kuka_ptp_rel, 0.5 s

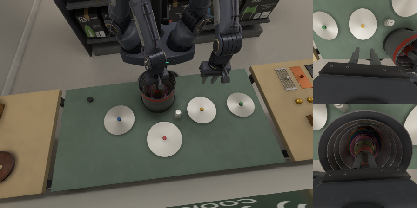R joints -60 47 -35 111 13 40 4, 369 -2 140, 0 0 -100, 31 -95 0, 17. L joints -50 24 -60 110 1 54 -7, 403 240 236, 0 0 -100, 0 -100 0, 33. Torso joints 545. Base. Camera 773 17 831, -40 -3 -92, 1 100 -4

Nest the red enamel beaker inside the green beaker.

R: PTP_REL {A1 2.96, A2 3.96, A3 2.55, A4 0.54, A5 1.44, A6 -5.07, A7 -1.19}
R: GRIP(20.1)
